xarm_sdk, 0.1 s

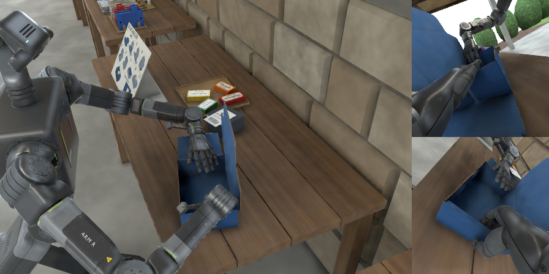R 451 -143 38, 1 1 -100, 9 100 1, 19, tips 15 32 123, 21 66 125, 4 66 125, -12 66 121, -27 63 110. L 446 114 15, -13 -52 -84, -10 85 -51, 28, tips 55 -104 74, 27 -140 101, 4 -153 102, -18 -145 97, -40 -122 84. Base. Camera 321 -921 973, 13 78 -61, 98 -20 -6
right.set_servo_cartesian([450.9, -143.4, 38.5, 179.6, 0.3, 174.7])
right.set_gripper_position(169)
right.move_thumb(14.9, 31.8, 122.9)
right.move_index(20.6, 65.7, 125.1)
right.move_middle(3.7, 66.0, 124.9)
right.move_ring(-12.0, 65.5, 120.9)
right.move_little(-27.2, 62.6, 109.5)
left.set_servo_cartesian([446.3, 114.1, 15.4, -148.8, -9.5, -178.8])
left.set_gripper_position(245)
left.move_thumb(55.3, -104.1, 74.2)
left.move_index(26.6, -140.3, 100.9)
left.move_middle(4.3, -153.2, 101.8)
left.move_ring(-17.9, -144.7, 97.1)
left.move_little(-39.8, -122.0, 84.3)
base.move(0.0, 0.0, 0.0)

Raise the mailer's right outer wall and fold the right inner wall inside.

right.set_servo_cartesian([450.0, -147.0, 36.6, 179.9, 0.1, 174.6])
right.set_gripper_position(31)
right.move_thumb(18.9, 58.8, 111.9)
right.move_index(20.6, 45.7, 118.1)
right.move_middle(4.1, 56.8, 121.7)
right.move_ring(-11.7, 63.6, 120.1)
right.move_little(-27.0, 62.5, 109.5)
left.set_servo_cartesian([444.0, 114.4, 9.8, -149.2, -10.0, -178.7])
left.set_gripper_position(257)
left.move_thumb(56.9, -102.9, 75.2)
left.move_index(27.1, -142.9, 97.2)
left.move_middle(3.9, -153.9, 102.3)
left.move_ring(-18.0, -144.8, 97.0)
left.move_little(-40.8, -120.0, 87.3)
